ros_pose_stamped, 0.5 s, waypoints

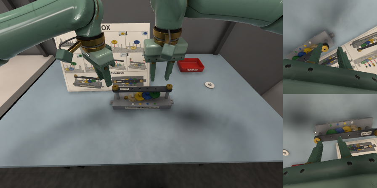R 496 -115 170, -1 0 -100, 3 100 0, 40. L 527 80 153, -1 1 -100, 79 61 0, 40. Base. Head -8 49. Camera 216 -11 413, 65 -9 -75, -14 -99 0
right_pose: {position: {x: 0.4956, y: -0.1148, z: 0.1705}, orientation: {x: -0.014, y: -1.000, z: 0.000, w: 0.004}}
right_gripper: {position: 0.0400}
left_pose: {position: {x: 0.5271, y: 0.0799, z: 0.1531}, orientation: {x: -0.441, y: -0.897, z: -0.002, w: 0.004}}
left_gripper: {position: 0.0400}
base: {forward: 0.0000, left: 0.0000, turn_left: 0.000}
head: {pan: -0.139, tilt: 0.854}

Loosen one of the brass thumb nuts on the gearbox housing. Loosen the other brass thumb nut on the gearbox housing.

right_pose: {position: {x: 0.5023, y: -0.1446, z: 0.1527}, orientation: {x: -0.503, y: -0.864, z: 0.006, w: 0.003}}
left_pose: {position: {x: 0.5317, y: 0.0537, z: 0.1462}, orientation: {x: -0.687, y: -0.727, z: -0.001, w: -0.003}}
base: {forward: 0.0000, left: 0.0002, turn_left: 0.000}
